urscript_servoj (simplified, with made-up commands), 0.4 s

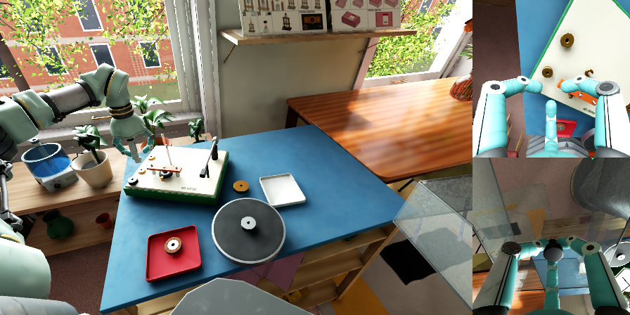R joints 126 60 -94 107 -119 142 86, 398 -332 302, 0 0 -100, 0 100 0, 15, tips 0 -13 144, 14 10 144, -13 10 145. L joints 106 71 -104 80 -122 112 -42, 464 544 116, 0 -1 -100, 97 -22 0, 33, tips 0 25 133, 21 -12 132, -21 -12 132. Torso joints 250. Base. Head 24 38. Camera 104 36 533, 72 32 -62, 41 -91 0
right: servoj([2.2025, 1.0385, -1.6451, 1.8671, -2.0833, 2.4768, 1.5037])
right: rq_move(228)
right: set_thumb([0.000, -0.013, 0.144])
right: set_index([0.014, 0.010, 0.144])
right: set_middle([-0.013, 0.010, 0.145])
left: servoj([1.8436, 1.2478, -1.8072, 1.3959, -2.1235, 1.9541, -0.7247])
left: rq_move(196)
left: set_thumb([0.000, 0.025, 0.133])
left: set_index([0.021, -0.012, 0.132])
left: set_middle([-0.021, -0.012, 0.132])
set_torso([0.250])
set_base([0.000, 0.000, 0.0000])
set_head([0.4183, 0.6636])

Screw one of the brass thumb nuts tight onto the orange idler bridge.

right: servoj([2.2077, 1.0362, -1.6465, 1.8644, -2.0835, 2.4816, 1.5003])
right: rq_move(181)
right: set_thumb([0.003, 0.015, 0.124])
right: set_index([-0.032, -0.015, 0.082])
right: set_middle([0.032, -0.014, 0.091])
left: servoj([1.7188, 1.2649, -1.7845, 1.3917, -2.0880, 1.8180, -0.6063])
left: rq_move(195)
left: set_index([0.022, -0.012, 0.133])
left: set_middle([-0.021, -0.012, 0.133])
set_base([0.000, 0.000, -0.0001])
